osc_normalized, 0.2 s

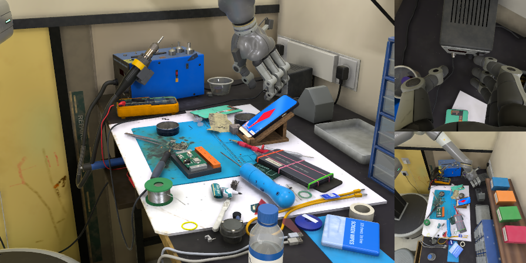R 753 308 42, 35 24 -91, 57 -82 0, 55, tips 0 -40 176, 30 38 178, 0 38 178, -30 38 178. Base. Camera 402 -833 381, 13 92 -37, 99 -15 -1

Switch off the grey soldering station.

[-0.065, -0.040, 0.049, 0.007, -0.002, -0.002, -0.18, 0.000, -0.103, 0.000, 0.000, 0.125, -0.006, 0.000, 0.101, 0.000, 0.000, 0.104, 0.000, 0.000, 0.000, 0.000]
